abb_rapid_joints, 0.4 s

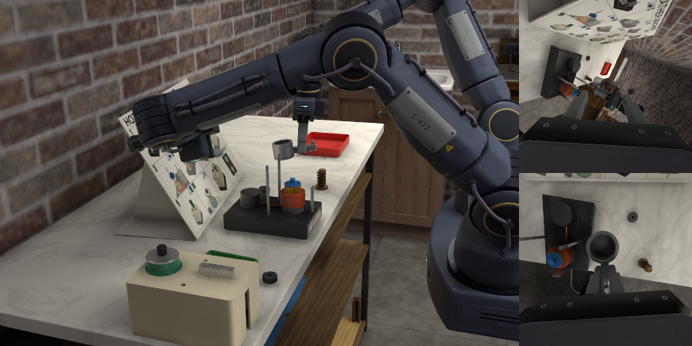R joints -10 29 10 93 -25 64 16, 483 -121 149, 5 4 -100, 24 -97 -3, 13. L joints 2 42 -16 64 58 92 -4, 585 148 248, 3 -93 -36, 32 -33 89, 63. Torso joints 511. Base. Camera 132 1123 555, 32 -88 -34, -94 -34 -3
T_ROB_R: MoveAbsJ [-9.6,28.6,10.0,92.9,-25.0,63.9,16.2], vmax, fine, tool0;
T_ROB_R: g_MoveTo 13.2;
T_ROB_L: MoveAbsJ [2.5,42.3,-16.4,63.7,58.1,91.5,-3.8], vmax, fine, tool0;
T_ROB_L: g_MoveTo 63.2;
Set_torso [511.5];
Set_base [0.0,0.0,0.0];

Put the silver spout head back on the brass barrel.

T_ROB_R: MoveAbsJ [-3.6,27.3,13.4,87.8,-11.4,64.3,13.2], vmax, fine, tool0;
T_ROB_R: g_MoveTo 0.0;
